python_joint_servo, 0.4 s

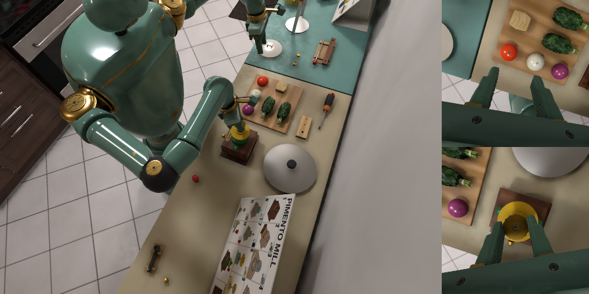R joints 98 18 -89 110 -135 98 32, 449 14 191, 29 17 -94, 51 -86 0, 33. L joints 74 78 -49 130 -136 124 14, 391 353 238, 23 3 -97, 14 -99 0, 46. Torso joints 340. Base. Camera 619 -411 940, -23 37 -90, 90 44 -5
right.servo_j([1.718, 0.314, -1.546, 1.915, -2.360, 1.718, 0.556])
right.gripper.move(0.033)
left.servo_j([1.289, 1.367, -0.863, 2.271, -2.382, 2.157, 0.241])
left.gripper.move(0.046)
torso.move(0.340)
base.move(0.000, 0.000, 0.000)

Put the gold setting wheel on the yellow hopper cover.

right.servo_j([1.693, 0.314, -1.564, 1.919, -2.384, 1.699, 0.572])
right.gripper.move(0.023)
